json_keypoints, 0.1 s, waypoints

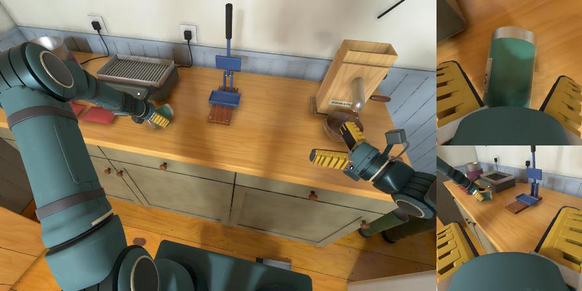R 447 -174 262, 62 78 -7, 79 -61 6, 87. L 641 399 47, 62 -20 -76, -52 -83 -21, 87. Camera 83 16 640, 60 13 -79, 22 -98 0
{"right": {"points": [373.3, -268.1, 269.9, 405.1, -141.1, 258.1, 489.4, -206.7, 265.0]}, "left": {"points": [566.8, 423.5, 137.9, 613.2, 354.8, 36.0, 669.3, 443.1, 58.1]}}

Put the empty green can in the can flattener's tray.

{"right": {"points": [373.4, -268.2, 269.8, 405.2, -141.2, 258.0, 489.5, -206.8, 264.9]}, "left": {"points": [566.7, 424.0, 138.0, 623.4, 371.3, 40.3, 658.8, 426.4, 54.2]}}
